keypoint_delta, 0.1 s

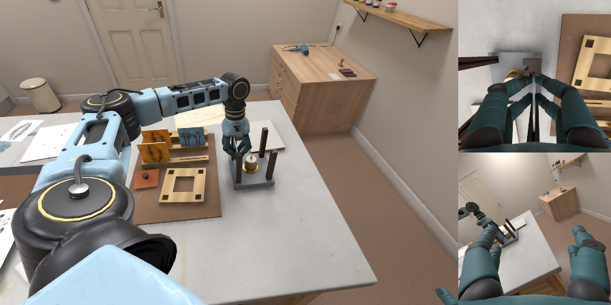R 382 376 64, 2 16 99, 90 43 -9, 112, tips 19 -66 131, 19 66 131, -19 66 131, -19 -66 131. L 24 491 495, 5 99 -14, -99 3 -12, 0, tips 19 5 130, 19 -7 130, -19 -7 131, -19 6 130. Base. Head 45 45. Camera 622, 0 70 71, 100 0 0

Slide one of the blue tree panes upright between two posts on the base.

R500500500500500500500500500 L500500500495501500504501501t500502500i500498500m500498500r500502500 B500500500 E500500
